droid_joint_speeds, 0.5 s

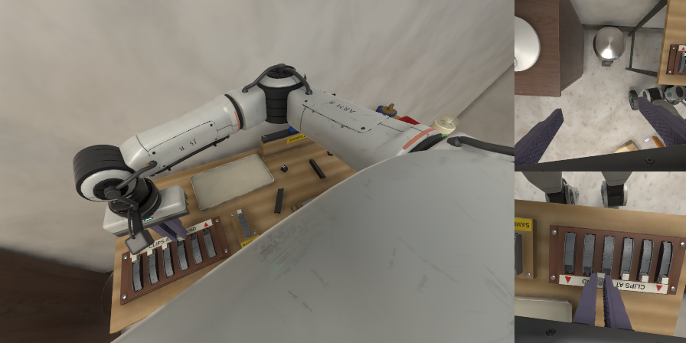R joints 85 6 -94 99 -95 87 -73, 366 41 868, 0 -1 -100, 25 97 -1, 11. L joints 16 121 -4 99 122 -97 6, 323 494 1125, 0 0 -100, 0 -100 0, 128. Torso joints 351. Base. Head -35 52. Camera 132 -42 1313, 50 -35 -79, -57 -82 0

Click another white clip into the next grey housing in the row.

[-0.01, -0.06, -0.01, -0.07, -0.01, -0.01, -0.10, 1.00, 0.00, 0.00, 0.00, 0.00, 0.00, 0.00, 0.00, 0.00, 0.000, 0.000, 0.000, 0.000, 0.00, 0.00]
